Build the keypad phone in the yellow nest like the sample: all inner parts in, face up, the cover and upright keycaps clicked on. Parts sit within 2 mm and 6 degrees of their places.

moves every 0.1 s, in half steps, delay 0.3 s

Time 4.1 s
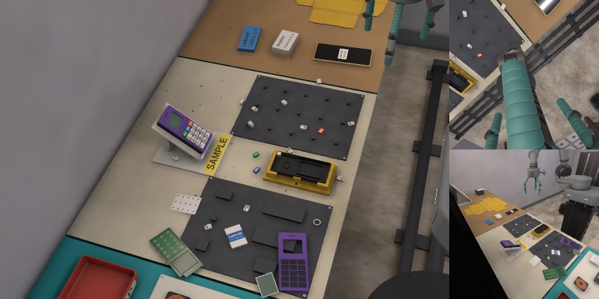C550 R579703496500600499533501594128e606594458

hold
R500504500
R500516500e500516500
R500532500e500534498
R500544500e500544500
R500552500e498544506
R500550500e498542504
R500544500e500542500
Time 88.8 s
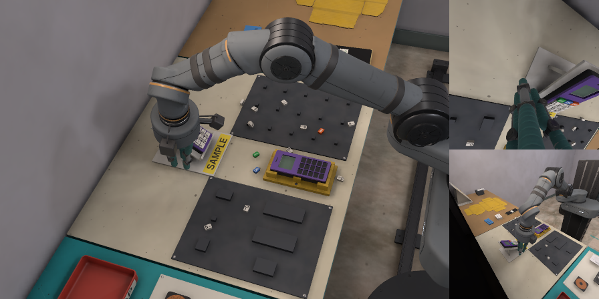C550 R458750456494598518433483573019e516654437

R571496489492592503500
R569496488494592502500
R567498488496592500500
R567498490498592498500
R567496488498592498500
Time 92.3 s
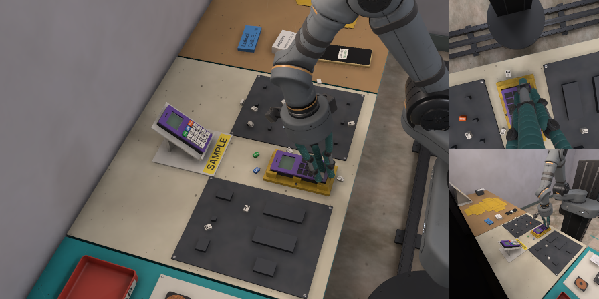C550 R538750443525596491516486402020e550629445

R500490500
R500484496498500504500
R501486478488502523500
R505492460479504541500e593476516
R506500472484504533500e573488519
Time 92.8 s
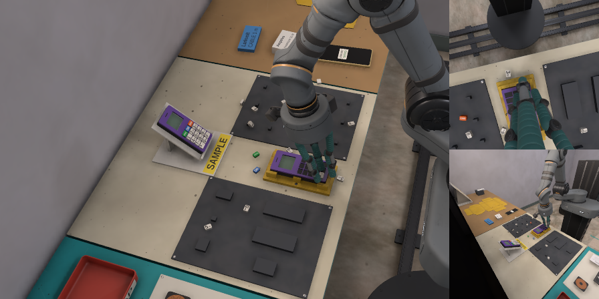C550 R537749443525596490516486402025e550628445

R503506492493502516500
R496514498
R498518496
R502520494e488514505
R503526492
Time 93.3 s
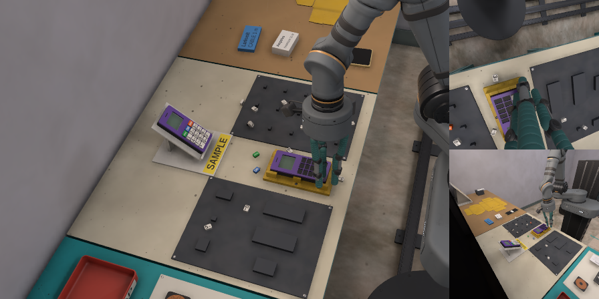C550 R538748438503598480517480404025e565625447

R503526492
hold
hold
R496502502498500500500
hold
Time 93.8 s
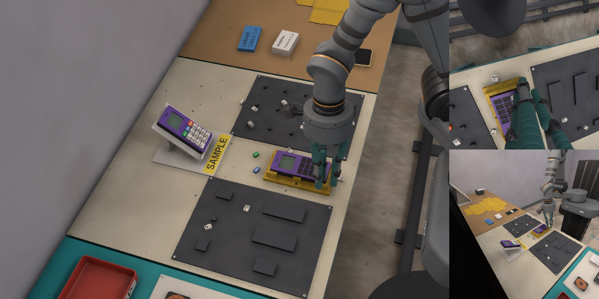C550 R538749438502599483517483403024e565625447

hold
hold
R500504498498500498500
R502500500
R502496504500496500500
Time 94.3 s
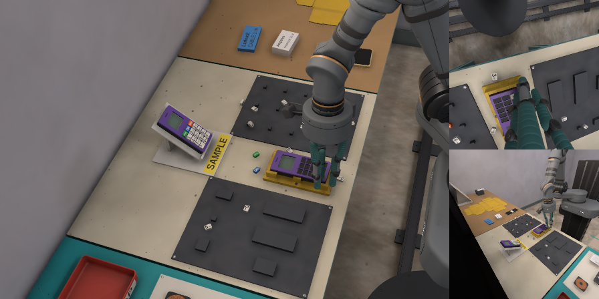C550 R537749438501599483517484403025e565625447

R503492520500486502500
R505492546504466506500e527504524
R509496575505446508500e530510536
R514504595507430511500e521512541
R513512605509422511500e513514545
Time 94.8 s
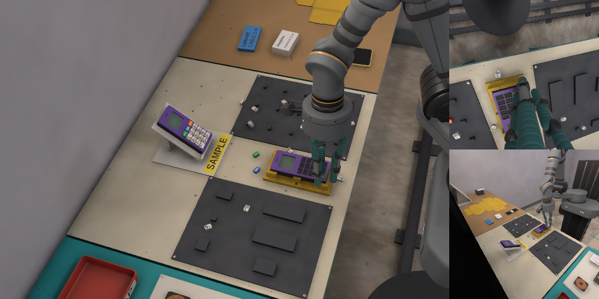C550 R538748441502599484525484405025e566625447

R513518607511418509500
R513518607512420507500
R513520605512422505500
R512520593512430505500
R508516569510448503500
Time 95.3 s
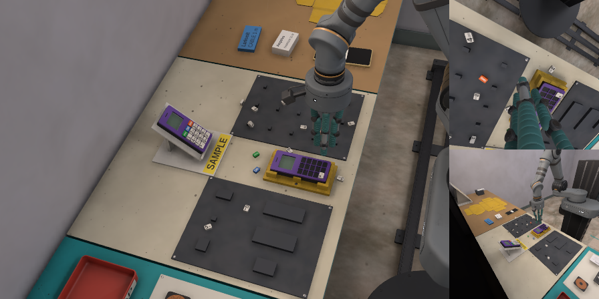C550 R541750467501600492581494441025e571628459

R503508540506468500500
R501502516
hold
R500500500
hold
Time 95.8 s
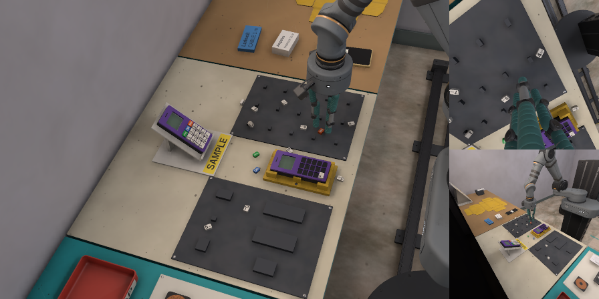C550 R543754485501600498599499485025e572632468

R498504500
R498508500502500502500
R498514502
R500518502
R498518502
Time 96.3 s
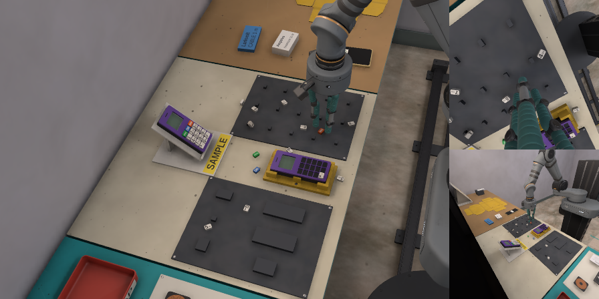C550 R543754485501600499599499485025e572632468

R498512502502500500500
R500506500
hold
R500502500500500500485
hold
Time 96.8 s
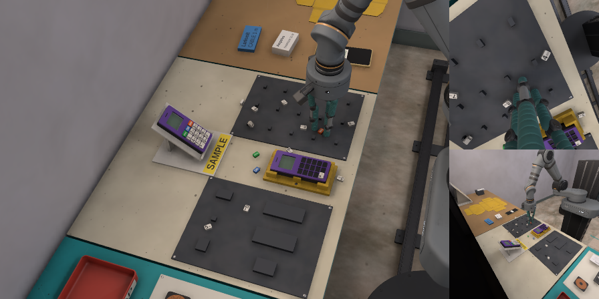C550 R543758486500600500599500485025e570634469

hold
hold
hold
hold
R500496500500498500500
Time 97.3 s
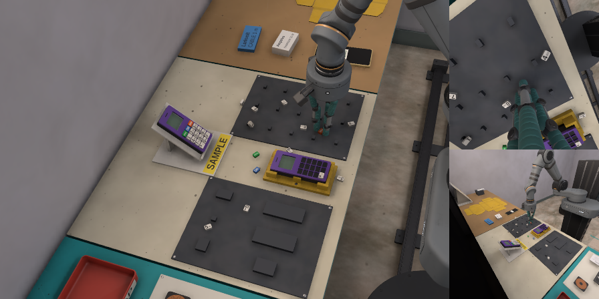C550 R543759486500600501599500485014e569634469

R500490500500496500500
R498484496500486500500
R495482488500464500500
R489482479500440500500
R488488473500420498500
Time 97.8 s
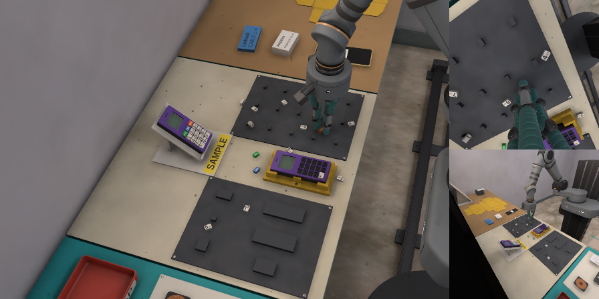C550 R543757486500600501599500487013e570634469

R486490471500410498500
R484492471500406498500
R486492469498406498500
R486494469498406498500
R486492471498406500500e501502486
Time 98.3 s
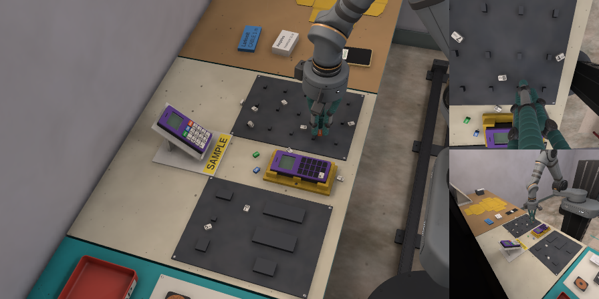C550 R540753480500600501586500551013e570631464

R486492471500406500500
R486492471500406500500
R484492469498406500500
R484492469498406498500
R486492469500406500500
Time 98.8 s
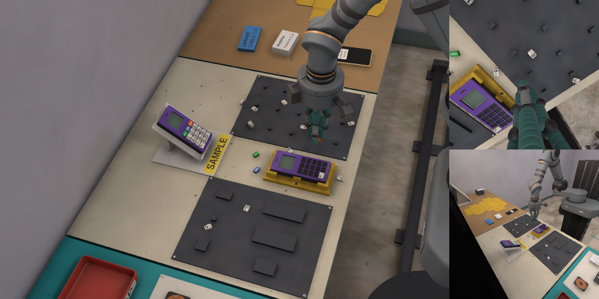C550 R536751472500600500516499599013e570631460

R486494471500406500500
R486494471500406500500
R484494471500406500500
R486494471500406498500
R486496471500408498500
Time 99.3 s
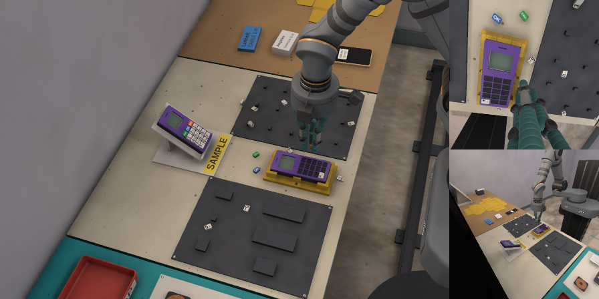C550 R532749464500600500434500575013e568629455

R486500471498412500500
R488502475498424500500
R493504486500448500500
R497504492500472500500
hold
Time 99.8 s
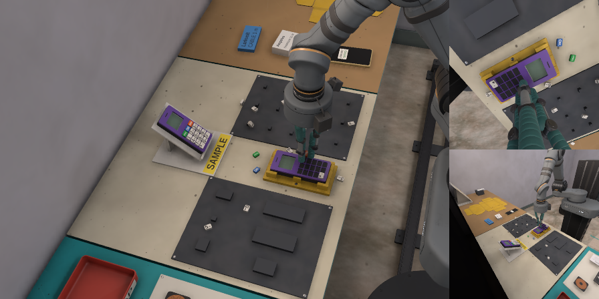C550 R528748456501600500400501501013e565629451

R500502500500498500500
hold
hold
R500502500500500500500
R500504502
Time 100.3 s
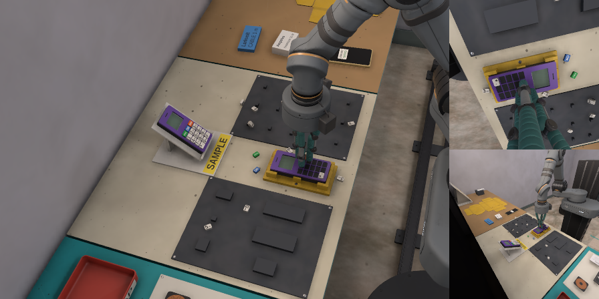C550 R527749454501600500402501482013e564629450

R500508502500498500500
R500510502
R502508502
hold
R500502500
R500500500500500500510
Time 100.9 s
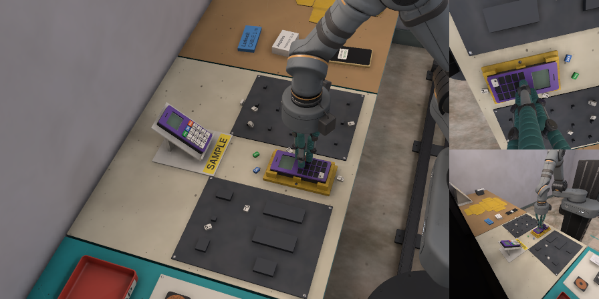C550 R527751455501600500402501482013e563630450

R500500500500500500506
hold
hold
R500500500
R500492500
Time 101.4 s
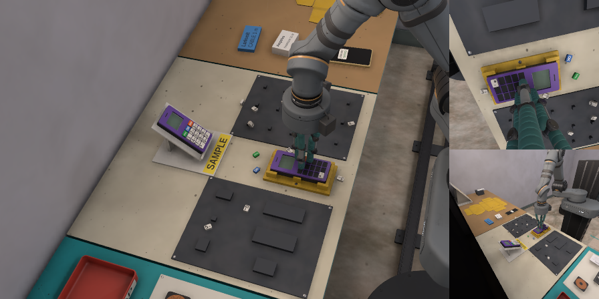C550 R528751455501600500402501482019e563630450

R496484500500500504500
R480482501496500524500
R468486502493498542500
R480496507494500534500
R492504505
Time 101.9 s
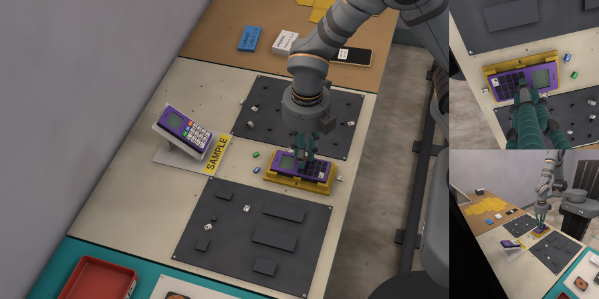C550 R527749455500600500402500482019e564629450

R494514500
R494518500
R494522500
R492526499
R490526499
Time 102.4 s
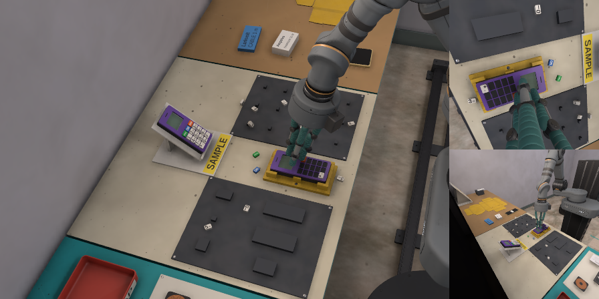C550 R523749455480598496404479482019e572628452

R490526499
hold
hold
R494510500
R498494500
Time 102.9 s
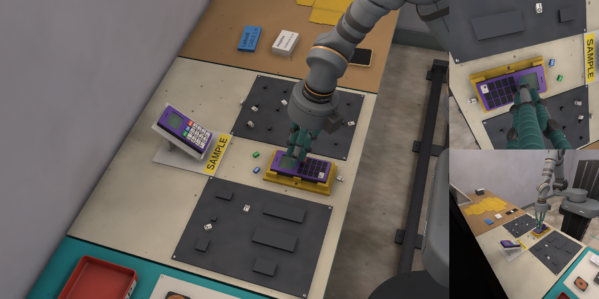C550 R523749455481598497404480482019e570629452

R500482500
R504474498500502504503
R516482493498510498500
R535494488497524492507e523490491
R566506478495548486500
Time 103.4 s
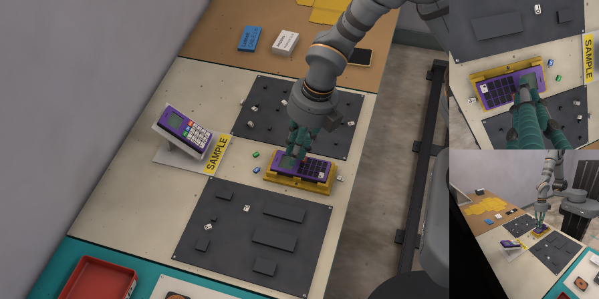C550 R523748455480598496404480482019e572628452

R594512468495568480503
R601524464495572478500e519498481
R590536468497566480500
R568538478499548486500
R535532488499526492500e501524490
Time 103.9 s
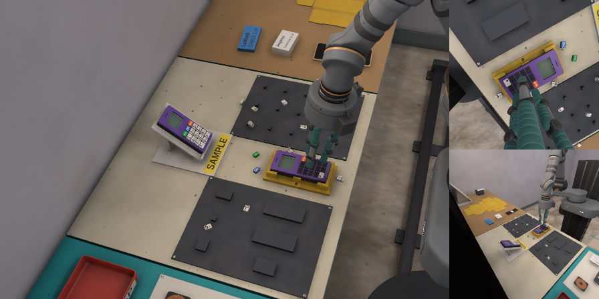C550 R536747451488599499402489515029e578625449

R512520495498512494500e506522496
hold
R498502500
hold
R502500500500500500495
